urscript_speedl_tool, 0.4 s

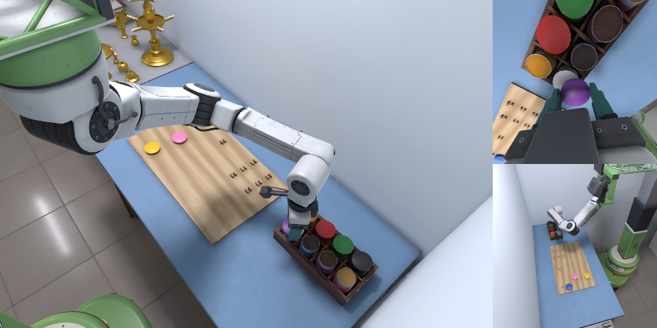R 150 821 444, -1 100 0, -7 0 -100, 55. Base. Camera 935, 2 78 63, 100 -3 0

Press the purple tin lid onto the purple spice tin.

speedl(in_tool([0.185, 0.132, -0.016, 0.00, 0.00, 0.00]), a=5)
rq_move(133)
set_base([0.000, 0.000, 0.000])
